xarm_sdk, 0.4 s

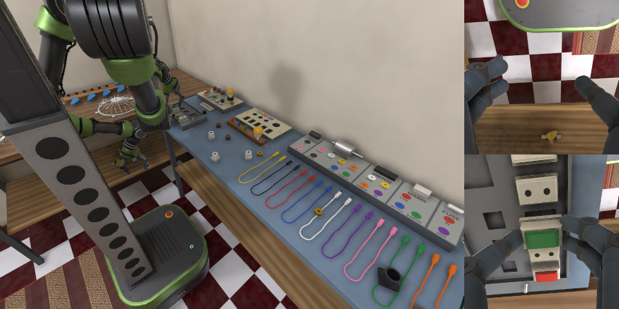R 387 273 867, -2 0 -100, -100 0 2, 35, tips 0 -26 145, 12 26 147, -12 26 147. L 93 231 625, 0 0 -100, -99 12 0, 69, tips 0 44 145, 12 -42 147, -12 -42 147. Base. Camera -30 -709 1413, 48 58 -65, 77 -64 0
right.set_servo_cartesian([386.5, 273.1, 867.3, 178.9, 0.1, -90.1])
right.set_gripper_position(234)
right.move_thumb(0.0, -25.8, 144.8)
right.move_index(11.5, 26.2, 146.6)
right.move_middle(-11.5, 25.9, 146.7)
left.set_servo_cartesian([93.4, 230.6, 624.6, 179.9, 0.1, -97.0])
left.set_gripper_position(466)
left.move_thumb(0.0, 43.8, 145.4)
left.move_index(11.5, -42.4, 146.7)
left.move_middle(-11.5, -42.4, 146.7)
base.move(0.0, 0.0, 0.0)

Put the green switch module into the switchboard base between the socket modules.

right.set_servo_cartesian([386.8, 273.8, 852.2, 178.4, -0.2, -90.1])
right.set_gripper_position(136)
right.move_thumb(0.0, -12.4, 140.7)
right.move_index(11.5, 15.8, 144.0)
right.move_middle(-11.5, 14.3, 143.3)
left.set_servo_cartesian([93.4, 230.5, 624.6, 179.9, 0.2, -96.9])
left.set_gripper_position(473)
left.move_thumb(0.0, 44.6, 145.3)
left.move_index(11.5, -42.8, 146.7)
left.move_middle(-11.5, -42.8, 146.7)
